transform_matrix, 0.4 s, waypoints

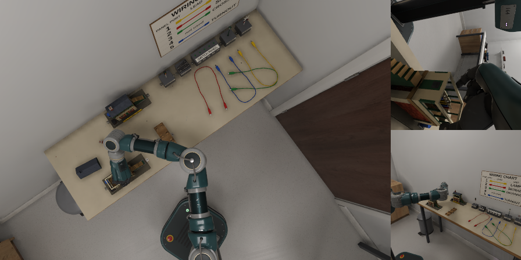R 518 -191 109, 22 60 -77, -92 38 3, 45, tips 15 6 124, 15 88 125, 6 43 74, -10 40 66, -21 39 59. Base. Camera 276 -451 1277, 6 -9 -99, -84 -54 0
matrix: -0.315 -0.924 0.217 0.518 -0.706 0.381 0.597 -0.191 -0.634 0.034 -0.772 0.109; gripper: 0.045; thumb: 0.015 0.006 0.124; index: 0.015 0.088 0.125; middle: 0.006 0.043 0.074; ring: -0.010 0.040 0.066; little: -0.021 0.039 0.059
base: 0.000 0.000 0.000

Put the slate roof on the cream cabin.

matrix: -0.380 -0.885 0.269 0.523 -0.673 0.464 0.575 -0.189 -0.634 0.038 -0.772 0.137; gripper: 0.051; thumb: 0.015 0.002 0.124; index: 0.015 0.092 0.125
